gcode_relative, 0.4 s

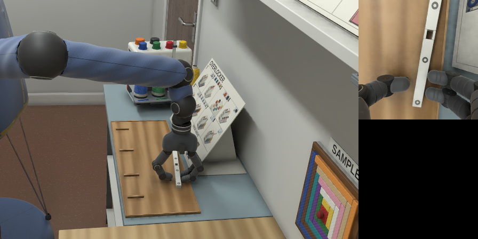R 805 -386 12, 0 0 -100, 98 19 0, 26, tips 0 -25 158, 15 24 160, -15 23 160. Base. Camera 785 -1751 905, 1 90 -45, 100 3 8

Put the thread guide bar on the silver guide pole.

G91 G1 X-0.3 Y4.0 Z-3.9
